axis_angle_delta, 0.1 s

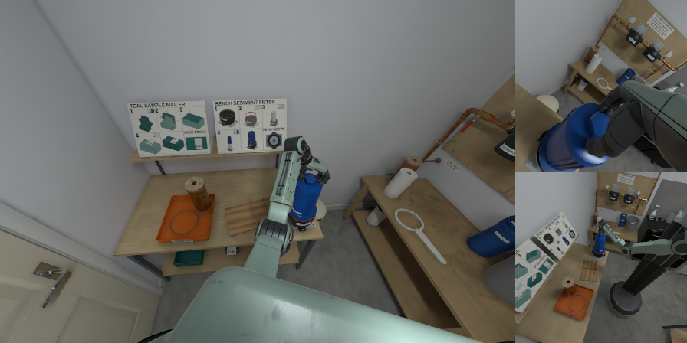R -50 -695 384, 0 0 -100, -91 -41 0, 65, tips 21 15 149, 27 100 150, 5 99 150, -16 100 146. Base. Head -75 46. Camera 51 -78 1020, 19 -67 -72, -96 -27 0

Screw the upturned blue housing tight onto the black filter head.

position: 0.0 0.0 -0.1; rotation: -0.03 -0.01 1.00 7.2; gripper: 3.2; thumb: 0.0 2.5 -0.4; index: 0.0 -1.4 -0.1; middle: 0.0 -0.9 -0.1; ring: 0.0 -0.6 0.0
head: 0.2 0.0
